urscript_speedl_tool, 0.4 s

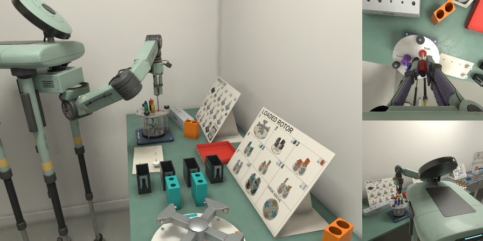R -135 358 1360, 0 100 0, 41 0 -91, 16. Base. Camera 624, -1 36 93, 100 3 0

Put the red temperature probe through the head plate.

speedl(in_tool([0.002, -0.002, 0.132, 0.01, -0.02, 0.00]), a=5)
rq_move(235)
set_base([0.000, 0.000, 0.000])
